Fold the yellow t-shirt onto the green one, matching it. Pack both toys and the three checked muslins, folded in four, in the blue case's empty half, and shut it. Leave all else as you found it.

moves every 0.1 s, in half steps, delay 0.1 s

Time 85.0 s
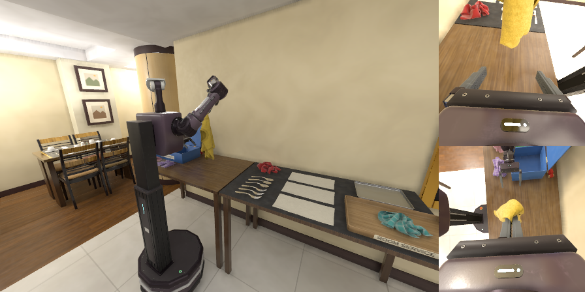C515 R473522618459587528556500583003e496484523 L425608651568557455445500417110e318539637

hold
hold
hold
R501500494 L501498496
hold
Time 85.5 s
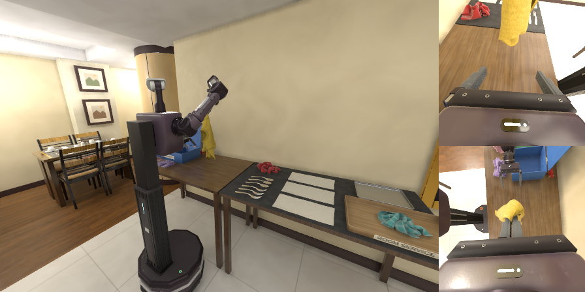C515 R473523618459587528555500583003e496485523 L425608651568558455445500417110e318539637

hold
L501498496
hold
hold
hold
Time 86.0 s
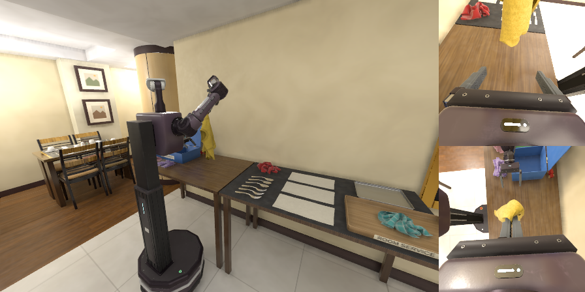C515 R474523618459587528555500583003e496485523 L425608650568558455445500417110e318539637

hold
L524514471498496498500
L550532446497490494500
L559538437497488492500
L559536439497488494500
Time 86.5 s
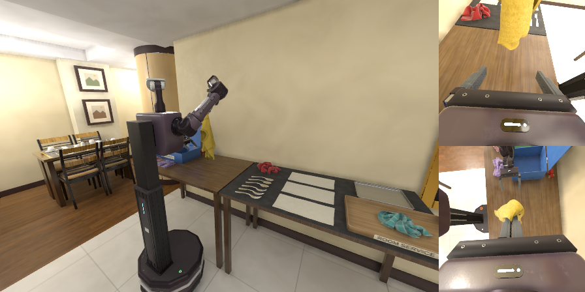C515 R474523618459587528555500583003e496485523 L432613643572555457449500414110e319544637

L559534439497488494500e527528510
L557536437497488492500e531530510
L557536437497488492500e537534511
L552534443497490494500e537536509
L531520464499494496500e522528503
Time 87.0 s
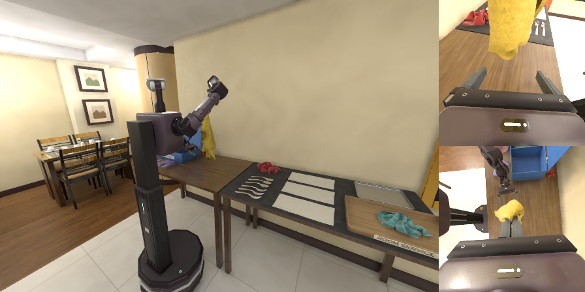C515 R474523618459587528555500583003e496485523 L448623627579548463458500409110e327553639

Le510510501
hold
hold
hold
R500500498500512500500 L498496498500498500500
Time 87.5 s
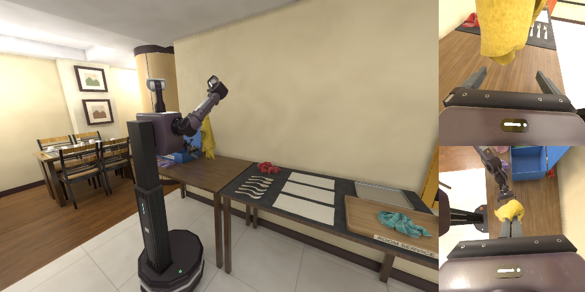C515 R474523618459587528555500583003e496485523 L450625624581547464460500409110e328554639

R500500500500522500500e510506489 L494494497500496500500
R500498498500526500500 L492494497
R500496498502526500500e508504487 L492494499500498500500
R500498500502526500500 L492494499500496500500
R500500500500526500500 L492494499500496500500
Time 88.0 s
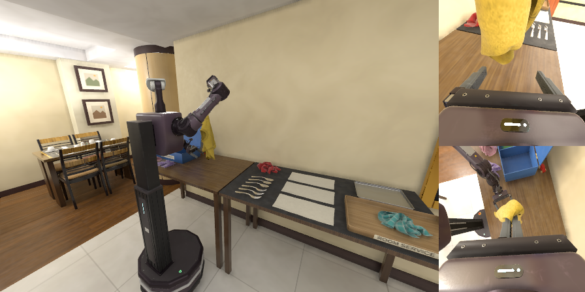C515 R474523619465587536572500570003e499486518 L449624624582547466462500407110e325553639

R500500500500526500500 L492494499500496500500
R500498500500526500500 L492494499
R500498500500526500500 L492494499500498500500
R502498500500524500500 L492494499500496500500
R502500498500524500500 L492494499
